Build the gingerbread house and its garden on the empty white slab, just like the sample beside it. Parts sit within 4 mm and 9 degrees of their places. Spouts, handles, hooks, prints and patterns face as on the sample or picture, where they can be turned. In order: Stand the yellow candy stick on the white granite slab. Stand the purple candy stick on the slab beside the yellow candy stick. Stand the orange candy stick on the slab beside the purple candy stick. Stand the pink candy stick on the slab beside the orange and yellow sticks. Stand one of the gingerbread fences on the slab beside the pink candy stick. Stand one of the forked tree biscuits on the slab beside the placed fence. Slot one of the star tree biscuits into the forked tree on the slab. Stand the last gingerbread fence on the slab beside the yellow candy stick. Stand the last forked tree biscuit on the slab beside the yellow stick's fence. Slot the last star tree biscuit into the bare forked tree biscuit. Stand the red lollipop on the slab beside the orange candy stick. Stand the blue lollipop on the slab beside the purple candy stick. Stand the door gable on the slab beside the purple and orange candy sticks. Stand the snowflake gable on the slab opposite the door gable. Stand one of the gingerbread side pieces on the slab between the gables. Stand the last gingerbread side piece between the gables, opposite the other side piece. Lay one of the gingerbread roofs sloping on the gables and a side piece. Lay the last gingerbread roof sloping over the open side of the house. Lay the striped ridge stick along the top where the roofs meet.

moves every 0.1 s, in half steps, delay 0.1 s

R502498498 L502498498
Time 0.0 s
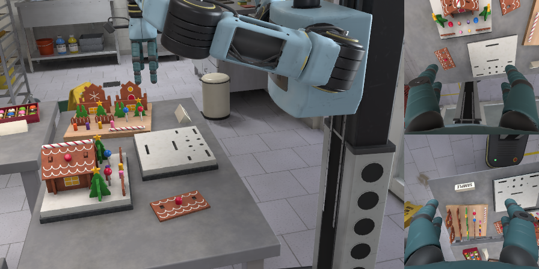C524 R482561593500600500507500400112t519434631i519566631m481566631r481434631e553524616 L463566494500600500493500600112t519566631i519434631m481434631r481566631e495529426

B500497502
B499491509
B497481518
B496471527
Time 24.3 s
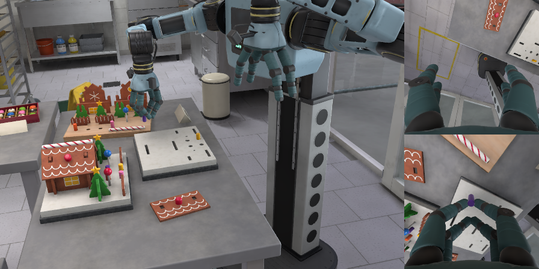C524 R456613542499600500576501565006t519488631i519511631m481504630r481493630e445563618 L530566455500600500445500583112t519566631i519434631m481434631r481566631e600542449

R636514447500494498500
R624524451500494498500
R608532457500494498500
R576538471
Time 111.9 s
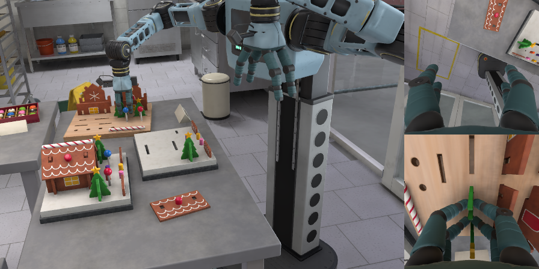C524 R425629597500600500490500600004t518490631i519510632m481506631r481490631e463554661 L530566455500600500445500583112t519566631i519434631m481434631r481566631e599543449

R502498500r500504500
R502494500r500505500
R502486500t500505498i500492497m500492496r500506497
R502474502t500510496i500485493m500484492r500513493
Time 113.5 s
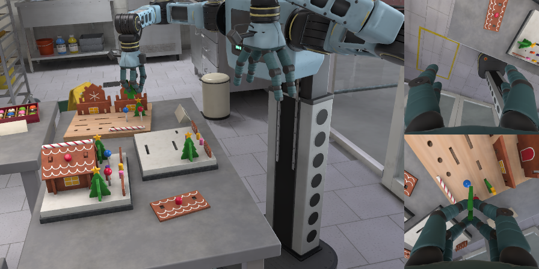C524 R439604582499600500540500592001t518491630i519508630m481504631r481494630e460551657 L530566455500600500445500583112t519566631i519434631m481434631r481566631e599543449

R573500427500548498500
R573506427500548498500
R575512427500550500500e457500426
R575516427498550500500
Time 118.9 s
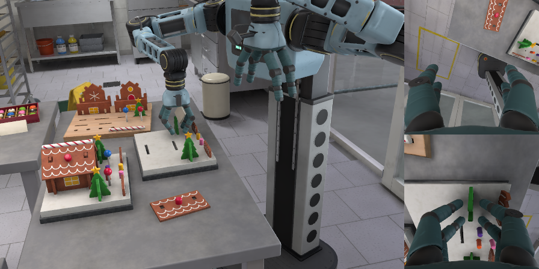C524 R475627546498600500597502525027t518478630i519521631m481520631r481479631e444562614 L530566455500600500445500583112t519566631i519434631m481434631r481566631e599543449

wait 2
R500494502
R502490502
R502478502
R502466502
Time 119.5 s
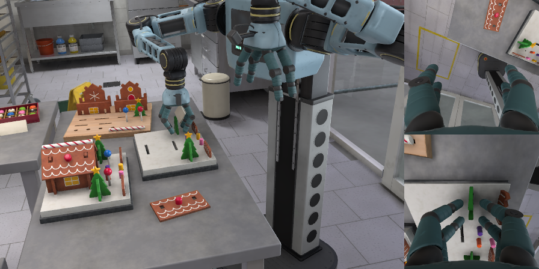C524 R476626546498600500597502525027t518478630i519522631m481521631r481479631e444561615 L530566455500600500445500583112t519566631i519434631m481434631r481566631e599543449

R500448502
R500436506500498500500
R494434514500486500500
R488438526500474500500
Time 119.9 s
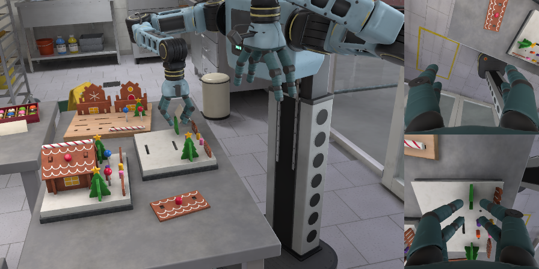C524 R475618546498600499597502526027t518478630i519522631m481521631r481479631e444558615 L530566455500600500445500583112t519566631i519434631m481434631r481566631e599543449

R476448542502460500500
R469456556502454500500
R461466566502450500500
R457474570502448500500
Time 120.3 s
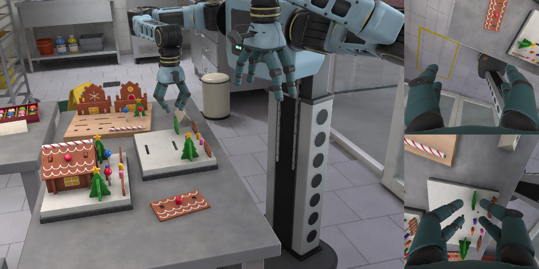C524 R472610552498600499589502545027t518478630i519522631m481521631r481479631e444554622 L530566455500600500445500583112t519566631i519434631m481434631r481566631e599543449

R455480572502448500500
R455484572502448500500
R455486572500448500500
R455488574500448500500
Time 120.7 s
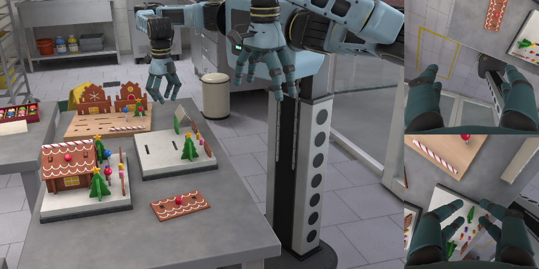C524 R464606564499600499572501569027t518478630i519522631m481521631r481479631e448552637 L530566455500600500445500583112t519566631i519434631m481434631r481566631e599543449

R457490574502448500500
R457494574502448500500
R455496574502448500500
R455498574502448500500
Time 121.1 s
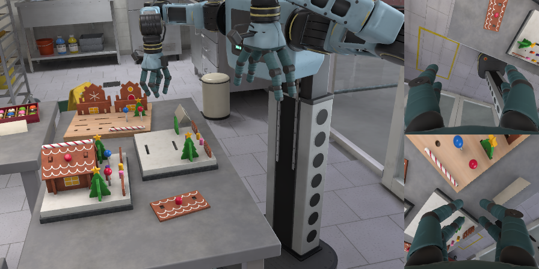C524 R457605575499600499549501587027t518478630i519522631m481521631r481479631e455551651 L530566455500600500445500583112t519566631i519434631m481434631r481566631e599543449

R455500574502448500500
R455504574500448500500
R455508574500448500500
R457512572500450500500
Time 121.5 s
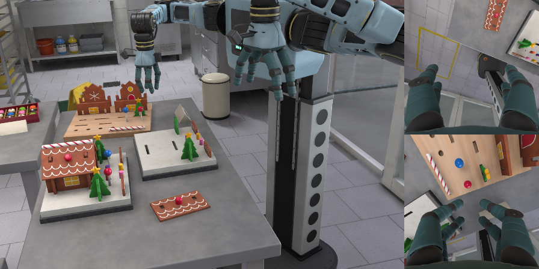C524 R449605587500600499522501597027t518478630i519522631m481521631r481479631e464551661 L530566455500600500445500583112t519566631i519434631m481434631r481566631e599543449

R461518566502454502500
R469524554502458502500
R478528536502468502500
R488528520500480500500
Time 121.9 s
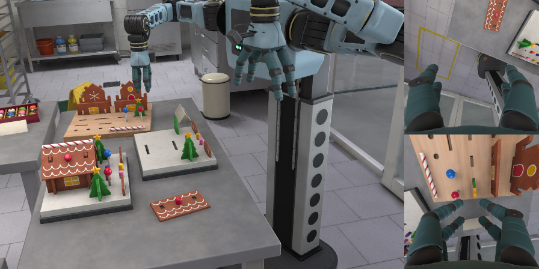C524 R443608597500600499497501600027t518478630i519522631m481521631r481479631e472550668 L530566455500600500445500583112t519566631i519434631m481434631r481566631e599543449

R496524508500490500500
R500516502
R502510502
hold
